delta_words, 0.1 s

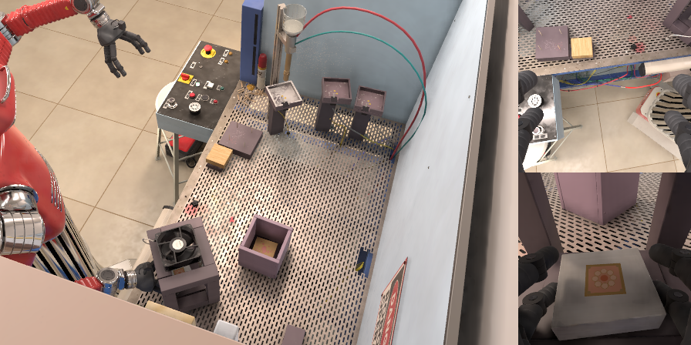R -191 1615 685, 90 32 30, 31 0 -95, 75, tips 19 -46 146, 18 46 146, -18 48 146, -18 -48 146. L -365 1209 1268, 54 79 -30, -48 0 -88, 115, tips 18 65 147, 18 -65 147, -18 -65 147, -18 65 146. Camera 1699, 4 82 56, 100 -5 0

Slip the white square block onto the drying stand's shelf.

R right 1 down 2 away 1 tipaway 0 open 13t500492500i500508500m500466496r500534496 L right 0t500500500i500500500m500500500r500500500
